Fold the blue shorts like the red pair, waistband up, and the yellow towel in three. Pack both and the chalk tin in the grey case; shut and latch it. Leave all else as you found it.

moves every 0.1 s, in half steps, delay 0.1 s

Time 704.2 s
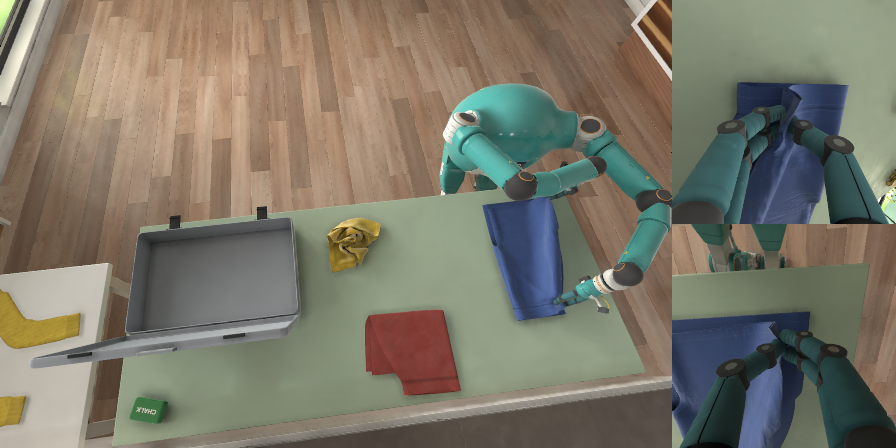C565 R715794414497599510599501512000t500494646i512503647m488505648e646727384 L697799308459590484410458489000t500507646i512494647m488497647e764743378

R518544502 L511524501506502500500
R515542502500500503500 L508524500506502500500
R513536502500500503500 L506522500503502500500
R510528502 L506516500
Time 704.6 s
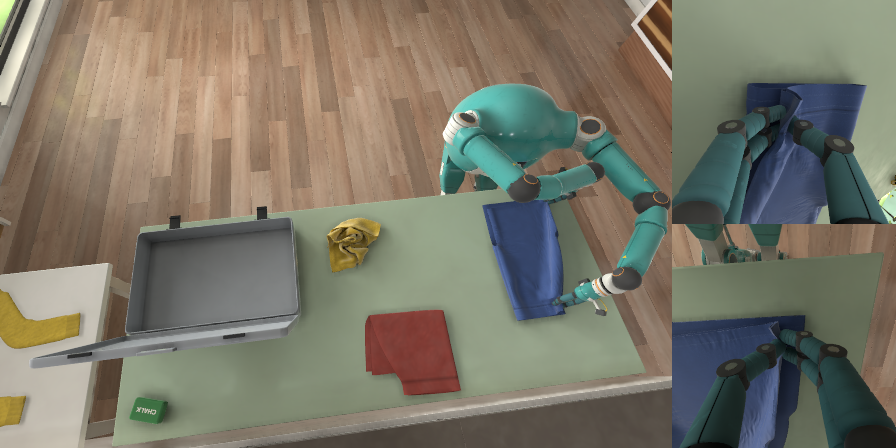C565 R719803414494599510599504512000t500494646i512503647m488505648e652733385 L699804308459590488410458489000t500507646i512494647m488497647e764746378

R507522502 L503512500501502501500
R503512500499500501500
hold
L500500500
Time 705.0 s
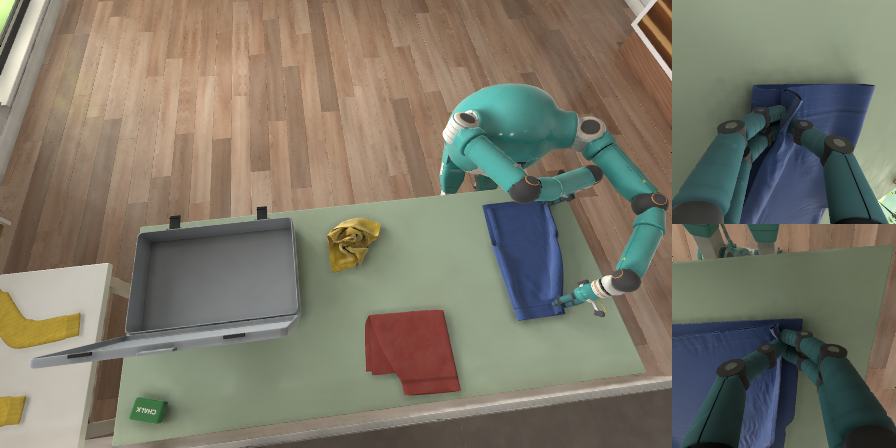C565 R720807414494599509599505512000t500494646i512503647m488505648e654736386 L700806308458590489410457489000t500507646i512494647m488497647e764748378

R500502500
hold
Rt500529481i500477487 Li500522488
R500500500501500499500t500522487i500484491m500482490 L501500499501500499500t500478487i500517491m500516491
Rt500509495i500495497m500493496 Lt500492496i500506497m500504497
R501500501t500495499i500507500m500506499 L503498500500500497500t500504499i500495499m500493499
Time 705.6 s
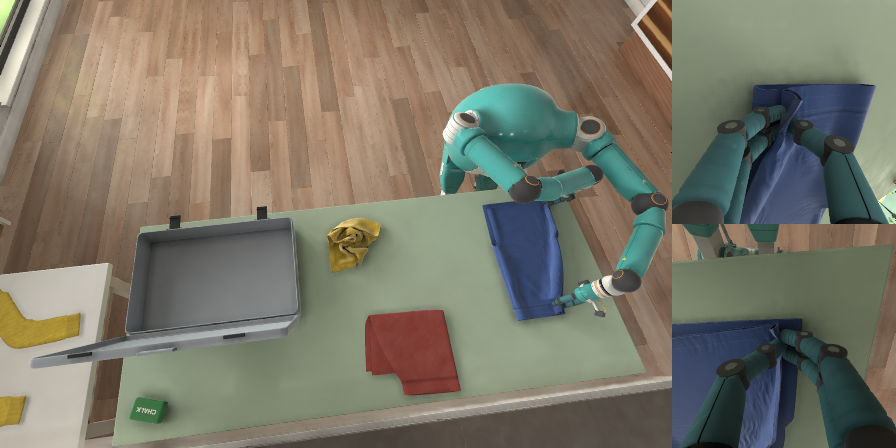C565 R720807414494599509599505512000t500494646i512504647m488505648e654736386 L700806308459590489410458489000t500508646i512494647m488496647e764748378

R503500500501500499500t500497500i500504500m500502499 L504498502t500503500i500496500m500494500
R503498500t500489500i500512500m500510499 L506498500500498497500t500510500i500490500m500488500
R503498500500500497500t500494500i500506500m500505500 L506498500500498494500t500506500i500494500m500492500
R504498502t500491500i500509500m500510500 L506496500500500494500t500509500i500491500m500491500
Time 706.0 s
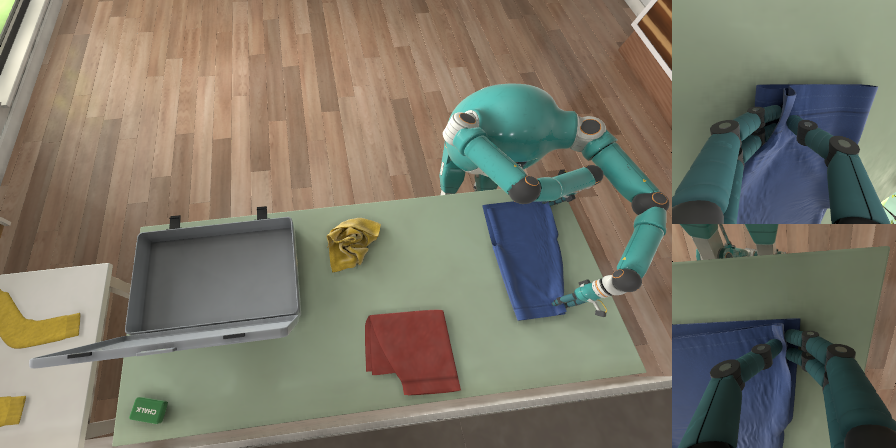C565 R721806414495599510599504512007t500487646i512511647m488511646e654736386 L701806308461591489409460488009t500513645i512488646m488488646e764747378

R503498500500500497500t500497500i500503500m500504500 L506496500t500503500i500496500m500497500
R503498500t500493500i500507500m500507500 L506496500500500497500t500507500i500493500m500494500
R503500500501500499500t500497500i500504500m500504500 L506496500502500496500t500504500
R504500502501500499500t500493500i500508500m500507500 L507498502500500494500t500507500i500493500m500493500
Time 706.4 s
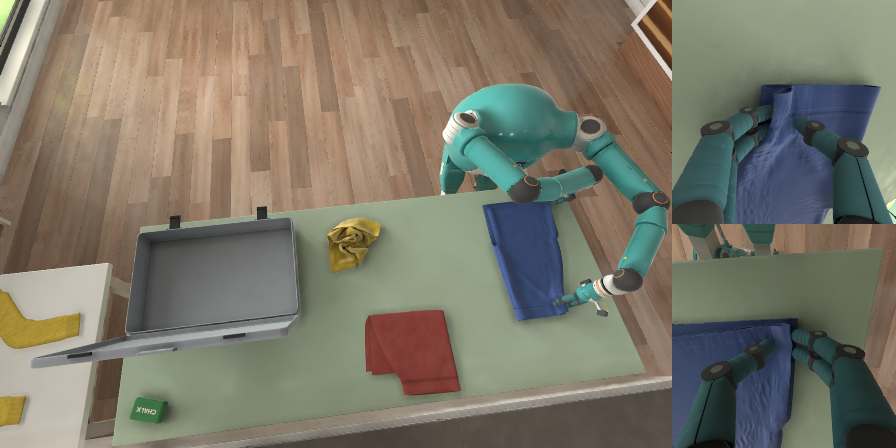C565 R722806414497599510599502512020t500481646i512518647m488518646e654736386 L703805308464592489408462489022t500520645i512481646m488481646e764746378

R504498502500500497500t500497500i500504500m500504500e497494500 L507498502t500504500i500496500m500496500
R503498500500500497500t500493500i500507500m500507500e497492500 L506496500500500497500t500506500i500494500m500494500
Rt500496500i500503500m500504500 L506498500500500497500
R501500501t500495500i500505500m500505500 L503500500500500497500t500505500i500495500m500495500
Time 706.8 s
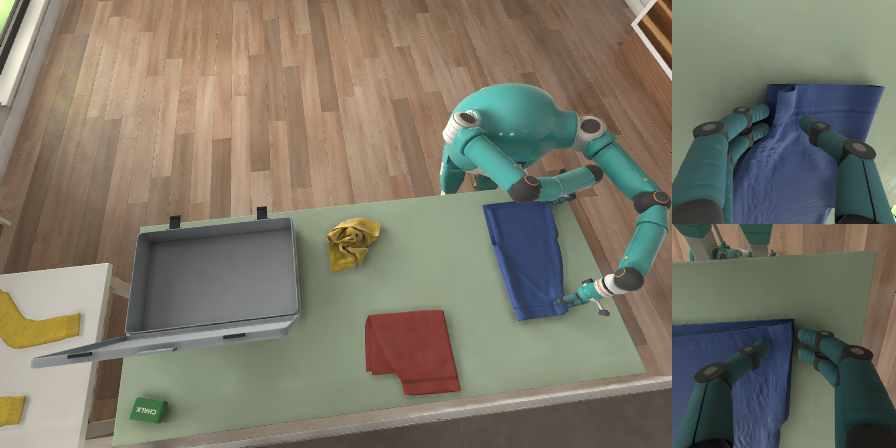C565 R722806414498599511599501512033t500475646i512524647m488524647e654735386 L704804308466594489407465489034t500526645i512475646m488475646e764745378

R503498500 L503498500t500503500
hold
R500500500500500497500
hold
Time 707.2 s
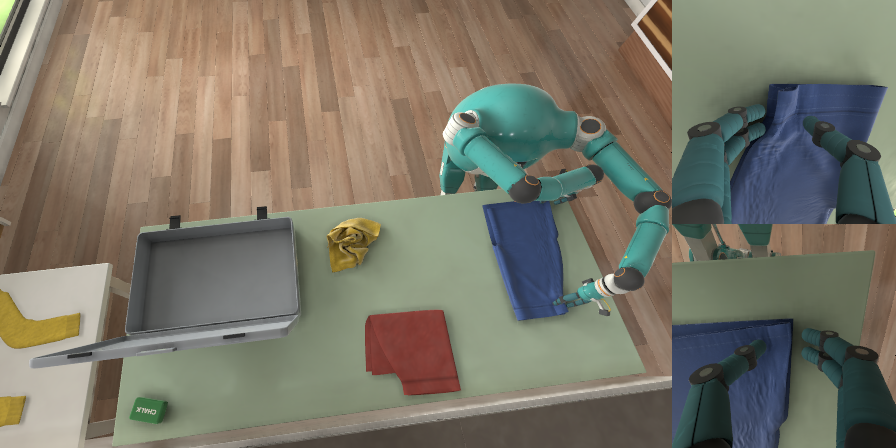C565 R723806414498599511599500512040t500471646i512528647m488528647e654735386 L705804308467594489407466488042t500530645i512471646m488471646e764745378

R500500500500500500500
hold
R500498500t500499500 L500498500
R501488499499500499500 L503488500500500497500e496484498
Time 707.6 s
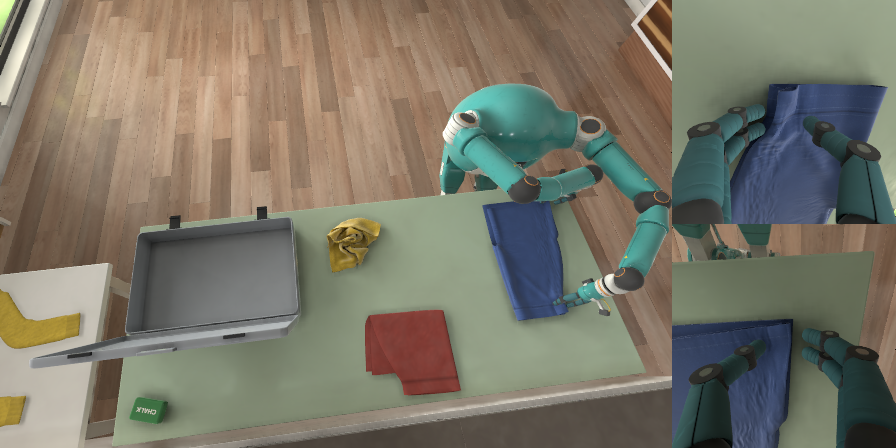C565 R723806415499599511599500512040t500471646i512528647m488528647e653735386 L705804308467594489407466488042t500530645i512471646m488471646e764745378

R501474499499500496500i500501500m500501500 L506474500502500493500t500501500i500499500m500499500
R501460499499500496500t500499500 L508458503501498489500
R503452497498498494500t500498500i500502500m500502500 L511452506501498486500t500502500i500498500m500498500
R502452493496494493500m500502500 L515452511502494485500i500498500m500498500
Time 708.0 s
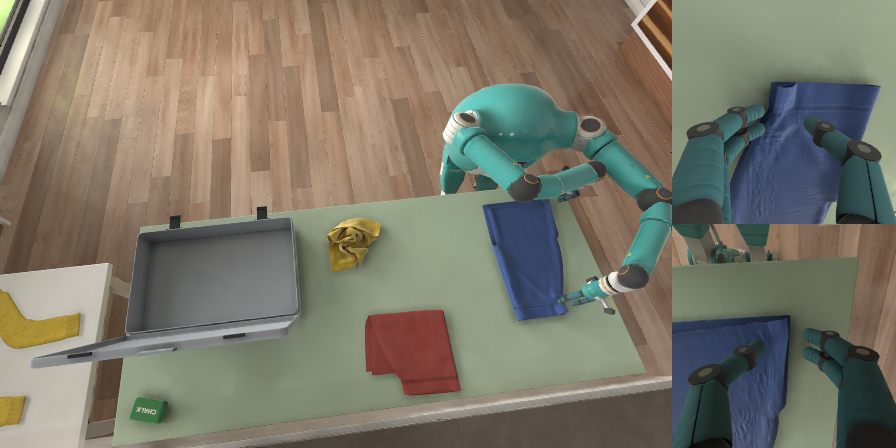C565 R723799414502600510599497512042t500470646i512529647m488529647e652733385 L706798309473596489405472488043t500531645i512470646m488470646e763740378

R498456489495488494500t500497500i500503500m500503500 L518456514505488485500t500503500i500497500m500497500
R490464482495480497500t500498500 L519466518506480489500t500502500i500498500m500498500
R480474478497474500500t500498500i500503500m500503500 L517476522506474492500t500502500i500498500m500498500
R470478473499470501500 L518482529507470493500i500498500
